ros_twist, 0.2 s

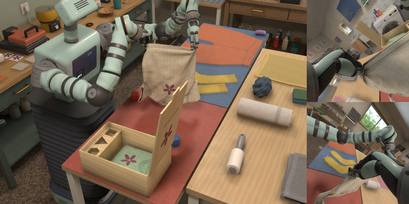R 418 73 355, -3 27 -96, 38 89 24, 0, tips 13 33 105, 19 40 105, 3 38 105. L 609 138 361, 15 -21 -97, -56 78 -26, 0, tips 13 -33 105, 18 -44 106, 3 -41 104. Base. Camera 1076 -1083 1004, -39 71 -58, 89 46 -3

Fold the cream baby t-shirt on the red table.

right_twist: {linear: {x: 0.003, y: -0.004, z: 0.028}, angular: {x: 0.07, y: -0.01, z: 0.03}}
right_gripper: {position: 0.000}
right_thumb: {thumb_x: 0.000, thumb_y: 0.000, thumb_z: 0.000}
right_index: {index_x: 0.000, index_y: 0.000, index_z: 0.000}
right_middle: {middle_x: 0.000, middle_y: 0.000, middle_z: 0.000}
left_twist: {linear: {x: 0.007, y: 0.001, z: 0.006}, angular: {x: 0.01, y: 0.02, z: -0.04}}
left_gripper: {position: 0.000}
left_thumb: {thumb_x: 0.000, thumb_y: 0.000, thumb_z: 0.000}
left_index: {index_x: 0.000, index_y: 0.000, index_z: 0.000}
left_middle: {middle_x: 0.000, middle_y: 0.000, middle_z: 0.000}
cmd_vel: {linear: {x: 0.000, y: 0.000}, angular: {z: 0.00}}
